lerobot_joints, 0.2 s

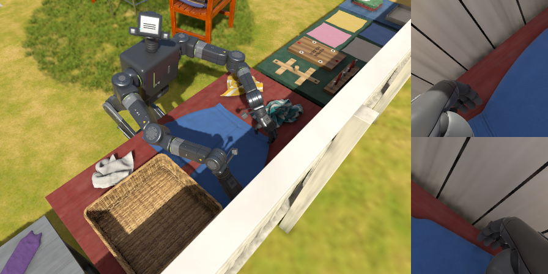R joints 88 20 -50 36 43 -64 17, 778 -287 834, 0 0 -100, 99 -12 0, 71, tips 15 4 125, 21 90 126, 4 90 125, -12 90 122, -27 92 108. L joints 96 18 -84 61 60 -63 41, 718 85 832, 0 0 -100, -99 12 1, 68, tips 15 -6 125, 21 -88 125, 4 -89 125, -12 -89 122, -28 -91 109. Torso joints 173. Base. Camera 989 -807 1951, -36 50 -79, 80 60 2
{"right_j1.pos": 88.1, "right_j2.pos": 19.6, "right_j3.pos": -50.2, "right_j4.pos": 35.9, "right_j5.pos": 43.4, "right_j6.pos": -64.3, "right_j7.pos": 17.1, "right_grip.pos": 74, "right_thumb_x.pos": 14.8, "right_thumb_y.pos": 3.6, "right_thumb_z.pos": 124.6, "right_index_x.pos": 20.9, "right_index_y.pos": 89.8, "right_index_z.pos": 125.6, "right_middle_x.pos": 4.0, "right_middle_y.pos": 89.7, "right_middle_z.pos": 125.3, "right_ring_x.pos": -12.4, "right_ring_y.pos": 90.2, "right_ring_z.pos": 121.7, "right_little_x.pos": -27.2, "right_little_y.pos": 91.7, "right_little_z.pos": 108.1, "left_j1.pos": 95.8, "left_j2.pos": 17.5, "left_j3.pos": -83.9, "left_j4.pos": 60.7, "left_j5.pos": 60.5, "left_j6.pos": -63.0, "left_j7.pos": 41.4, "left_grip.pos": 70, "left_thumb_x.pos": 15.1, "left_thumb_y.pos": -5.7, "left_thumb_z.pos": 124.7, "left_index_x.pos": 21.0, "left_index_y.pos": -87.9, "left_index_z.pos": 125.3, "left_middle_x.pos": 4.1, "left_middle_y.pos": -88.7, "left_middle_z.pos": 125.3, "left_ring_x.pos": -12.4, "left_ring_y.pos": -88.7, "left_ring_z.pos": 121.6, "left_little_x.pos": -27.7, "left_little_y.pos": -90.6, "left_little_z.pos": 108.7, "t1.pos": 173.4, "forward.pos": 0.0, "left.pos": 0.0, "turn_left.pos": 0.0}

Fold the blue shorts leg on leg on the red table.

{"right_j1.pos": 87.4, "right_j2.pos": 19.5, "right_j3.pos": -50.1, "right_j4.pos": 35.7, "right_j5.pos": 43.1, "right_j6.pos": -63.5, "right_j7.pos": 17.2, "right_grip.pos": 74, "right_thumb_x.pos": 15.4, "right_thumb_y.pos": 4.2, "right_thumb_z.pos": 123.8, "right_index_x.pos": 20.9, "right_index_y.pos": 90.5, "right_index_z.pos": 124.8, "right_middle_x.pos": 4.0, "right_middle_y.pos": 89.6, "right_middle_z.pos": 125.3, "right_ring_x.pos": -12.5, "right_ring_y.pos": 90.7, "right_ring_z.pos": 121.7, "right_little_x.pos": -27.2, "right_little_y.pos": 92.5, "right_little_z.pos": 107.7, "left_j1.pos": 95.1, "left_j2.pos": 17.4, "left_j3.pos": -84.1, "left_j4.pos": 60.6, "left_j5.pos": 59.9, "left_j6.pos": -62.3, "left_j7.pos": 41.6, "left_grip.pos": 70, "left_thumb_x.pos": 15.3, "left_thumb_y.pos": -5.8, "left_thumb_z.pos": 124.7, "left_index_x.pos": 21.0, "left_index_y.pos": -87.7, "left_index_z.pos": 125.1, "left_middle_x.pos": 4.1, "left_middle_y.pos": -88.6, "left_middle_z.pos": 125.3, "left_ring_x.pos": -12.4, "left_ring_y.pos": -88.3, "left_ring_z.pos": 121.6, "left_little_x.pos": -27.7, "left_little_y.pos": -90.6, "left_little_z.pos": 108.9, "t1.pos": 173.4, "forward.pos": 0.0, "left.pos": 0.1, "turn_left.pos": 0.0}
